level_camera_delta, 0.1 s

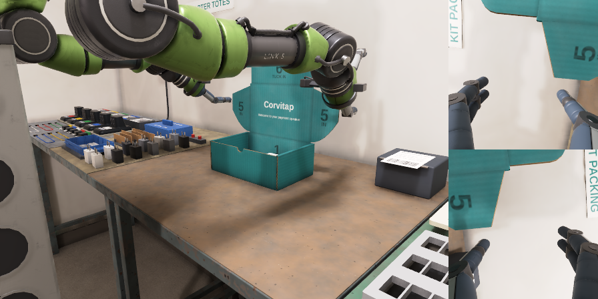R 299 54 755, 57 0 82, 0 -100 0, 111, tips 0 -65 146, 12 64 147, -12 64 147. L 6 54 1065, 85 -1 52, 1 100 0, 112, tips 0 65 146, 12 -64 147, -12 -64 147. Base. Camera 299, -1 26 97, 100 3 0

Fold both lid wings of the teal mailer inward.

R477499516498501502499t500500500i500500500m500500500 L514500480497500503499t500500500i500500500m500500500
